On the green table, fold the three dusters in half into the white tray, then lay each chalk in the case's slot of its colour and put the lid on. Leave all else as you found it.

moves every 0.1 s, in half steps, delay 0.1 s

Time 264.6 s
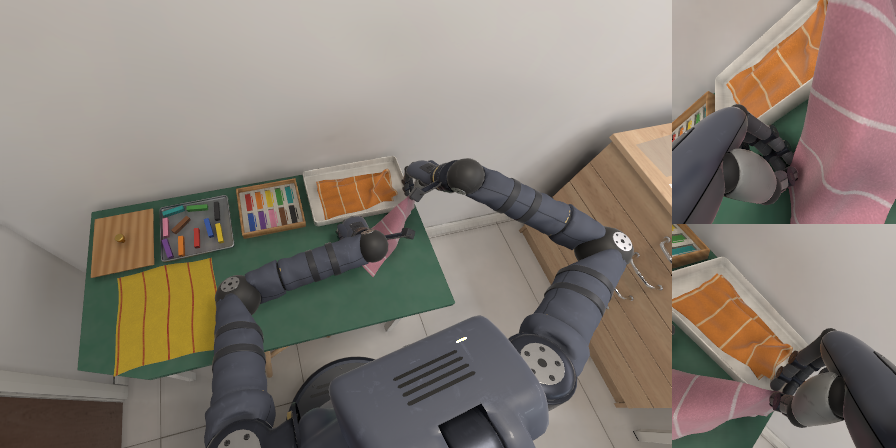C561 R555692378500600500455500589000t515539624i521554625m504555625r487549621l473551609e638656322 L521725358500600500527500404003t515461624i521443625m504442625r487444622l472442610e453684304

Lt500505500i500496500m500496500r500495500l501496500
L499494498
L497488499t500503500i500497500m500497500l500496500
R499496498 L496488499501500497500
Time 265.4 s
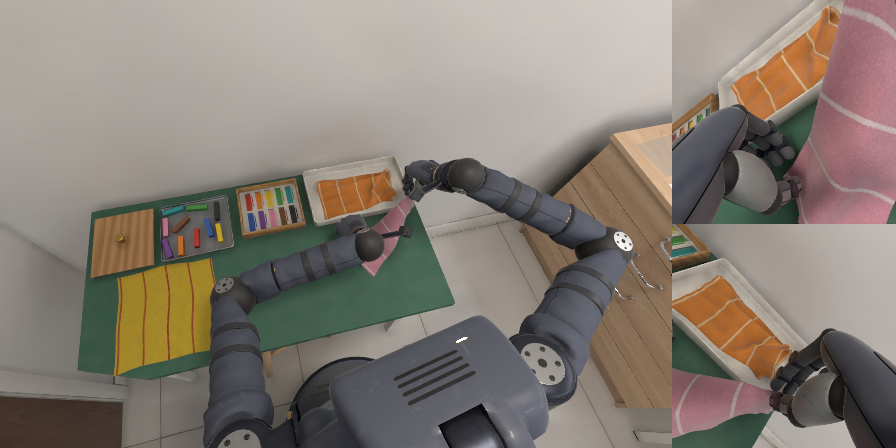C561 R555691377500600500455500589000t515539624i521554625m504555625r487549621l473551609e638656322 L520721357505600501527500404020t515471624i521436625m504435625r487435622l472433609e449684303

R499484490 L488478496503504484500t500504500i500496500m500496500r500496500l500496500e466500487
R497482491 L488480496503504484500
R497480491 L490478497505504483500t500503500i500498500r500497500l500497500
R496478489503500501500 L492484496505504483500i500499500
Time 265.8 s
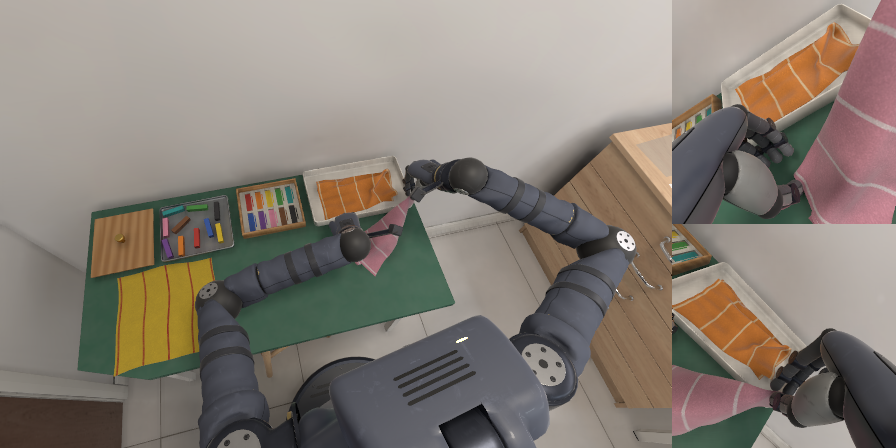C561 R554687375500600500456500590000t515539624i521554625m504555625r487549621l473551609e638654322 L518717357516599503524499403029t515475624i521431625m504431625r487431622l472429609e442684300

R496478489504502501500 L494488496504504482500i500499500m500499500
R496478489505502502500 L496490495504502482500l500499500
R497476491505500502500 L497492497502502482500t500501500i500499500m500499500r500499499l500499500
R497476491505500502500 L497494497502502482500i500499500l500499500
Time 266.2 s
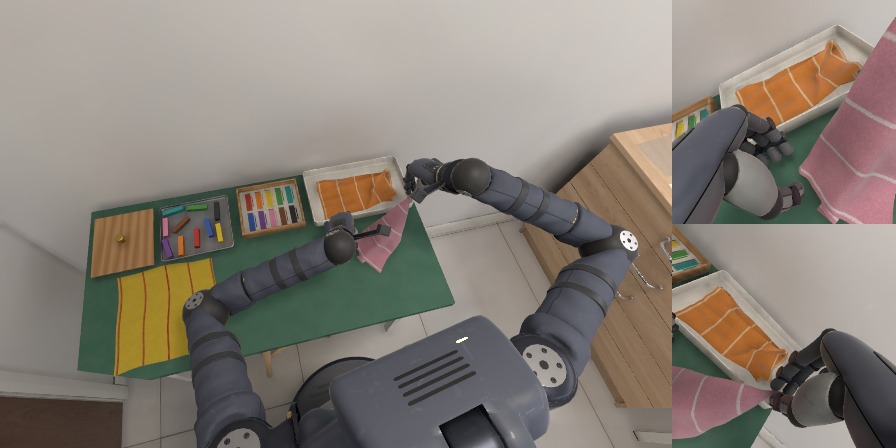C561 R553683372499600503456497590000t515539624i521554625m504555625r487549621l473551609e639653322 L517713356529595506521500402031t515476624i521430625m504430625r487429622l472428609e436686296

R496476489505500502500 L497492497504502480500t500502500i500498500m500499500r500498500l500498500
R496476489505500502500 L495492498504504480500i500499500
R496474489505498502500 L497492497504504482500i500499500m500498500
R497474491 L497494497504502482500
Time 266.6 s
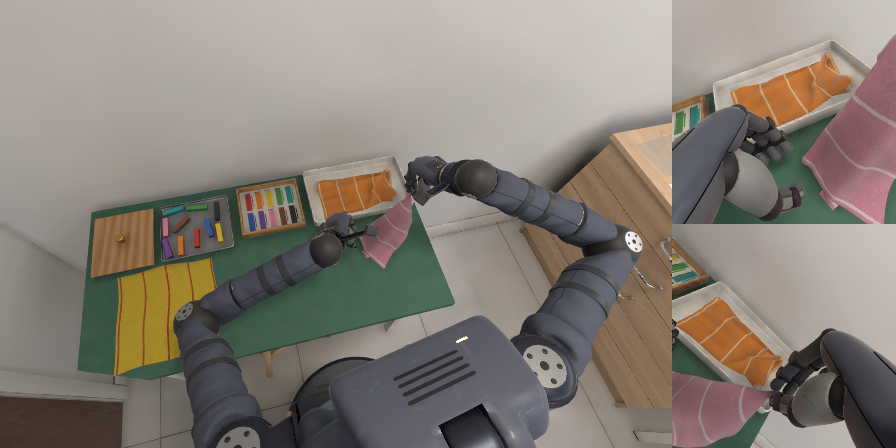C561 R552677370497600507456493590000t515539624i521554625m504555625r487549621l473551609e639652321 L517712355543590507519499402034t515478624i521428625m504429625r487428622l472426609e431689291

R497476491503500503500 L499492498504502482500t500502500i500499500r500499500l500499500
R494476489505500502500 L499494498502502482500i500499500e480506479
R496476489505500502500 L497494497502502482500i500499500m500499500r500499500l500499500
R496476489505500502500 L497494497504502482500i500499500
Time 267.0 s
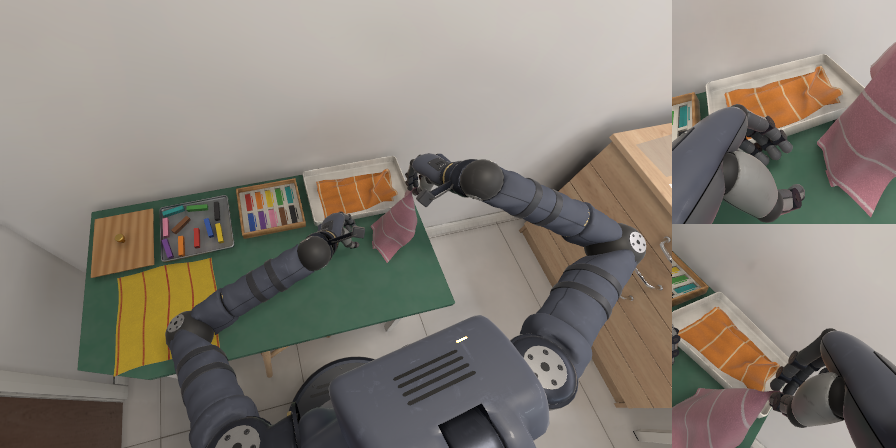C561 R552672368495599510456489589000t515539624i521554625m504555625r487549621l473551609e640650321 L517710355555583509517499401037t515479624i521427625m504427625r487427622l472425609e428692286

R497476491505500502500 L499494496504504482500i500499500r500499500l500499500
R495480493505500502500 L499494496503502484500
R495484493 L497494499502502487500t500501500i500499500m500499500
R498486494503500501500 L498496501503502490500
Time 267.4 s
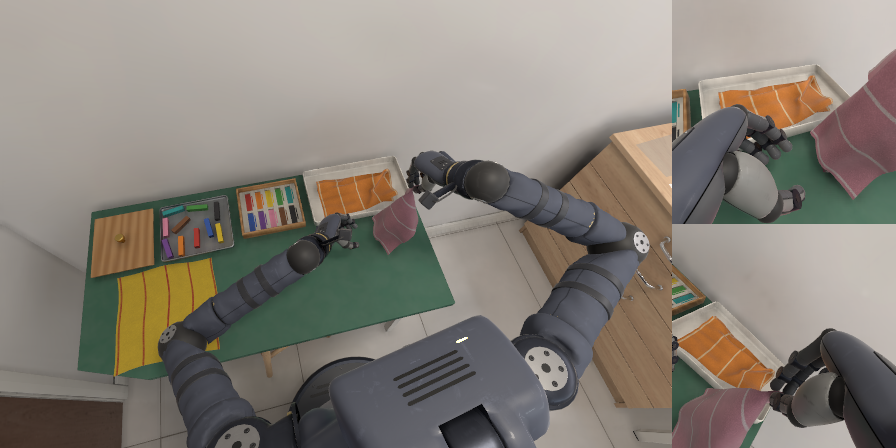C561 R551667366493599514456484589000t515539624i521554625m504555625r487549621l473551609e640649321 L517708354566575510515500401038t515480624i521426625m504426625r487426622l472424609e425694281

R499490496 L500498500502500493500
R499494498 L501498497501500496500
R499498498
hold
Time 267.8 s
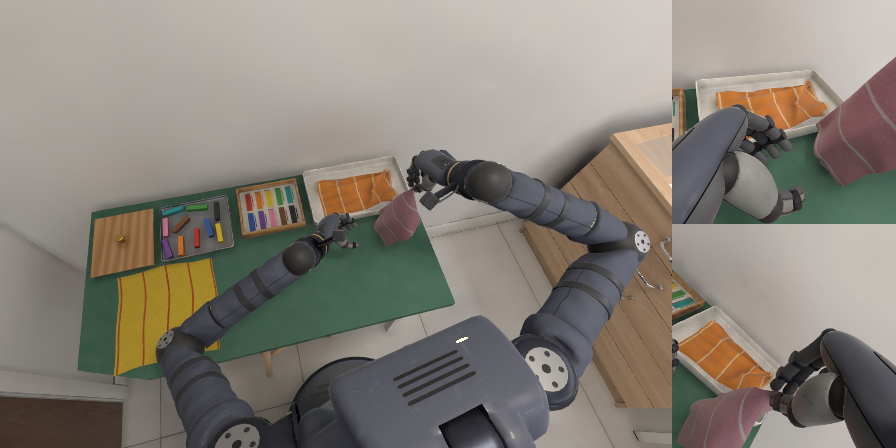C561 R550664366493599515456483588000t515539624i521554625m504555625r487549621l473551609e640648321 L517707354570571510514500401040t515480624i521426625m504426625r487426622l472424609e424695279

hold
hold
hold
hold
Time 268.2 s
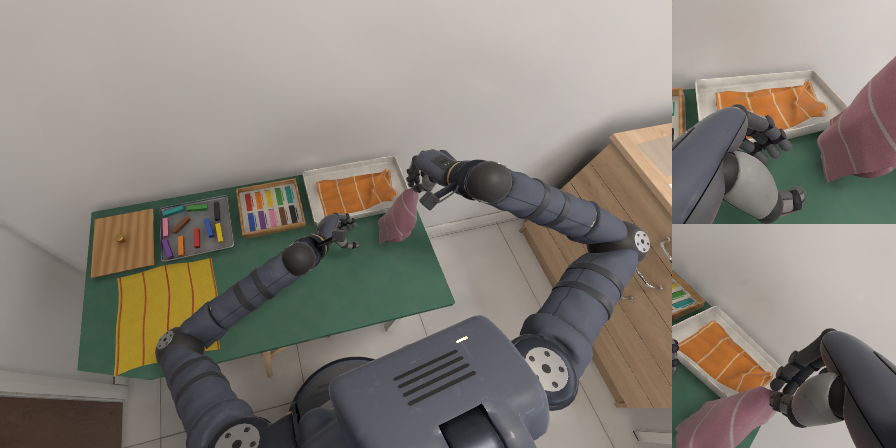C561 R550664366493599515456483588000t515539624i521554625m504555625r487549621l473551609e639648321 L517707354570571510514500401040t515480624i521426625m504426625r487426622l472424609e424695279

hold
hold
L500500500
hold
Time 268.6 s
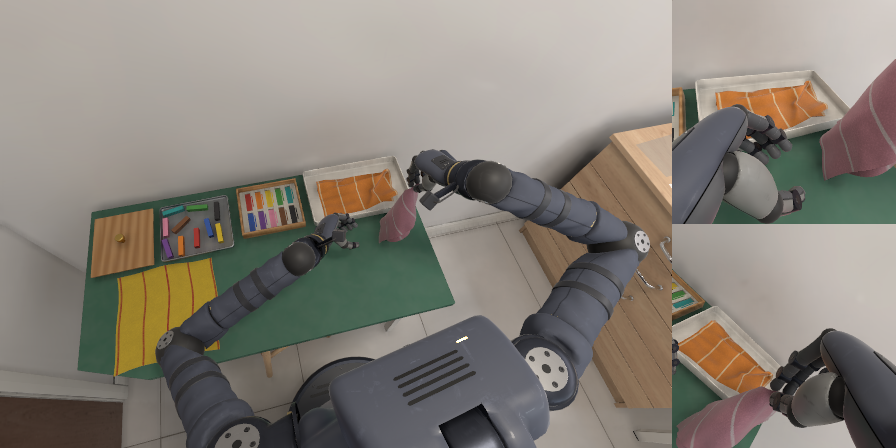C561 R550665366493599515456483588000t515539624i521554625m504555625r487549621l473551609e640648321 L517707354570571510514500401040t515480624i521426625m504426625r487426622l472424609e424695279

hold
hold
hold
hold
